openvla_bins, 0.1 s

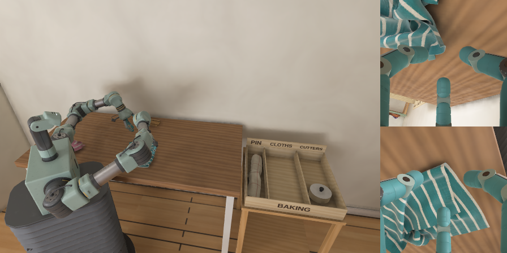R -252 158 1425, 2 83 55, -94 20 -27, 52, tips 0 -34 147, 30 17 147, -30 17 146. L -385 5 1663, 43 79 44, -62 -9 78, 41, tips 0 29 146, 25 -14 147, -25 -14 146. Base. Camera 1880, -2 -83 -55

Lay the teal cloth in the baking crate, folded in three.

128 128 128 128 128 128 94 128 128 128 128 128 128 128 128 128 131 128 127 131 134 135 98 128 128 128 128 128 128 128 128 128 128 128 128
